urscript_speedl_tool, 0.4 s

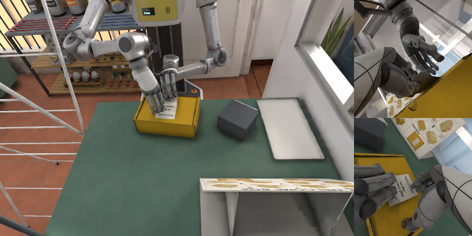R -131 579 608, -3 100 4, 47 5 -88, 75, tips 11 6 133, 25 97 135, 6 97 135, -12 97 131. L -77 584 641, 12 45 -89, 11 88 46, 0, tips 18 -44 133, 25 -56 135, 6 -56 135, -11 -50 130. Base. Camera 690, -5 75 66, 100 7 0

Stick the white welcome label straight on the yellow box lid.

speedl(in_tool([0.002, 0.001, 0.004, 0.00, 0.00, 0.00]), a=5) # right
rq_move(71) # right
set_thumb([0.000, 0.000, 0.000]) # right
set_index([0.000, 0.000, 0.000]) # right
set_middle([0.000, 0.000, 0.000]) # right
set_ring([0.000, 0.000, 0.000]) # right
speedl(in_tool([0.000, 0.000, 0.000, 0.00, 0.00, 0.00]), a=5) # left
rq_move(255) # left
set_thumb([-0.003, 0.001, 0.000]) # left
set_index([0.000, 0.000, 0.000]) # left
set_middle([0.000, 0.000, 0.000]) # left
set_ring([0.000, 0.000, 0.000]) # left
set_base([0.000, 0.000, 0.000])
